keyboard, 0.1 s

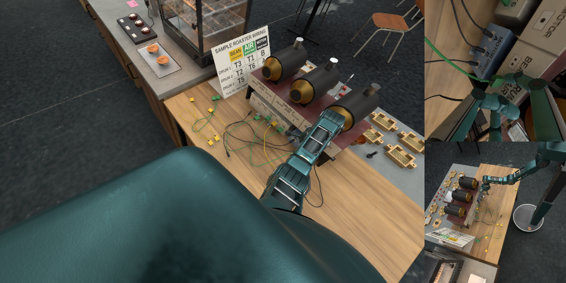R 452 687 395, 51 78 37, 64 -63 44, 41, tips 0 29 106, 25 14 153, -25 14 152. Base. Head 61 60. Camera 852, 0 87 50, 100 0 0

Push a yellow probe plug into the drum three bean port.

> a3 r4 s7 e1
